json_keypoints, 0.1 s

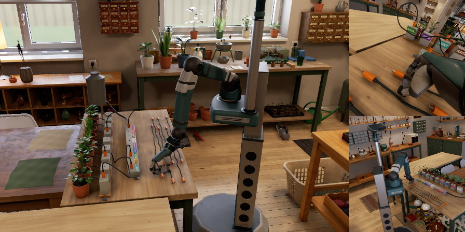R 352 473 1, -16 37 -91, 88 47 4, 12, tips 18 28 106, 18 66 108, 6 43 74. Base. Camera -10 1789 909, 20 -90 -39, -98 -22 1
{"arm": {"points": [370.7, 428.0, 110.8, 337.8, 465.2, 0.4, 366.1, 480.3, 1.7], "thumb": [17.8, 27.6, 106.5], "index": [17.7, 66.1, 108.1], "middle": [6.3, 43.2, 74.4]}, "base": [0.0, 0.0, 0.000]}

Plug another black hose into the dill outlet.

{"arm": {"points": [370.3, 428.5, 106.1, 338.9, 466.7, -4.1, 364.1, 480.2, -3.0], "thumb": [18.1, 28.7, 106.4], "index": [18.1, 61.2, 108.1], "middle": [6.3, 43.2, 74.6]}, "base": [0.2, 0.0, 0.000]}
